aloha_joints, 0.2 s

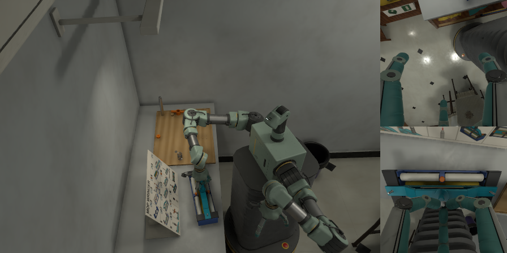R joints 100 21 -97 109 -114 102 3, 436 -46 145, 0 -1 -100, -61 -79 0, 12, tips 0 -15 132, 12 7 132, -11 6 132. L joints 153 76 -109 130 -108 145 -89, 253 361 329, 0 0 -100, 0 -100 0, 142, tips 0 82 147, 71 -41 147, -71 -41 147. Torso joints 304. Base. Camera 718 919 1624, -18 -68 -71, -95 30 -6
[2.670, 1.326, -1.909, 2.274, -1.893, 2.536, -1.545, 1.00, 0.000, 0.082, 0.147, 0.071, -0.041, 0.147, -0.071, -0.041, 0.147, 1.749, 0.369, -1.688, 1.900, -1.983, 1.775, 0.051, 0.08, 0.000, -0.015, 0.132, 0.012, 0.007, 0.132, -0.011, 0.006, 0.132, 0.304, 0.000, 0.000, 0.000]

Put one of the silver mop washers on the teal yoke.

[2.669, 1.325, -1.908, 2.274, -1.891, 2.535, -1.543, 1.00, 0.000, 0.082, 0.147, 0.071, -0.041, 0.147, -0.071, -0.041, 0.147, 1.732, 0.182, -1.684, 1.745, -1.970, 1.751, -0.022, 0.00, 0.000, -0.012, 0.130, 0.009, 0.005, 0.130, -0.007, 0.004, 0.129, 0.304, 0.000, 0.000, 0.000]
